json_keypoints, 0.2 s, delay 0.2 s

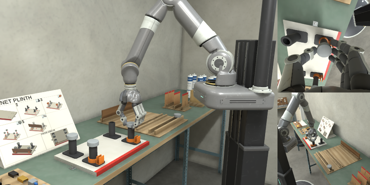R 480 -77 116, -2 0 -100, -88 48 2, 44, tips 0 -33 175, 30 29 177, 0 34 178, -30 29 177. Base. Camera 512 1193 535, -5 -98 -20, -100 5 1
{"arm": {"points": [482.7, -77.7, 236.1, 508.2, -92.5, 115.5, 452.2, -61.8, 116.8], "thumb": [0.0, -32.7, 175.2], "index": [30.3, 28.7, 177.0], "middle": [0.0, 34.4, 178.0], "ring": [-30.3, 29.1, 177.1]}, "base": [0.0, 0.0, 0.000]}

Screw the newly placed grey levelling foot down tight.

{"arm": {"points": [480.0, -80.0, 236.1, 484.5, -100.9, 115.6, 473.0, -54.3, 116.6], "thumb": [0.0, -16.2, 170.3], "index": [30.3, 21.8, 175.5], "middle": [0.0, 20.3, 175.2], "ring": [-30.3, 21.1, 175.8]}, "base": [-0.1, 0.0, 0.000]}
